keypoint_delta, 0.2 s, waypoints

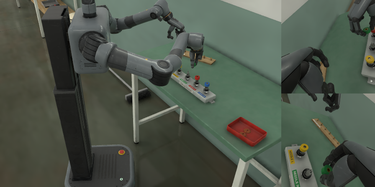R 291 803 1409, 0 100 0, 34 0 94, 19, tips 17 26 124, 25 62 125, 6 62 124, -14 43 56. L 215 749 1619, 1 100 -1, -99 1 15, 25, tips 17 -18 108, 27 -75 109, 6 -44 75, -13 -40 66. Base. Camera 946, -1 58 81, 100 1 0

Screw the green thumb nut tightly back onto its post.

R478503510505500514494500487t502513497i499490497m500497499r500500500 L500498503503501501495501503t500499500i500500500m500500499r500500500 B500500500
